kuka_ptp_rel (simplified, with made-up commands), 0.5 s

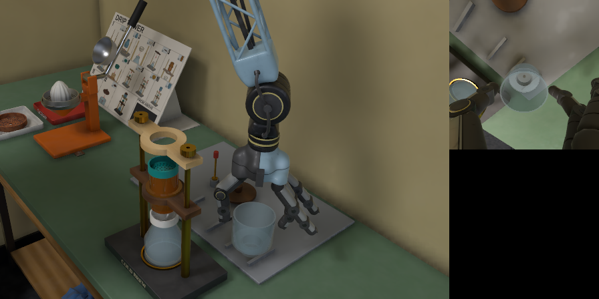R joints -7 67 -10 92 24 24 0, 744 -3 103, -1 0 -100, 95 -32 -1, 100, tips 0 -63 176, 30 125 156, 0 61 179, -30 118 163. Torso joints 794. Base. Camera 448 -808 771, 23 83 -51, 97 -23 6

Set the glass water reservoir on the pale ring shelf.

PTP_REL {A1 -0.01, A2 0.03, A3 -0.01, A4 -0.05, A5 0.00, A6 0.03, A7 0.01}
GRIP(85.5)
SET_thumb({thumb_x 0.0, thumb_y 2.7, thumb_z -0.1})
SET_middle({middle_x 0.0, middle_y -9.4, middle_z 0.8})
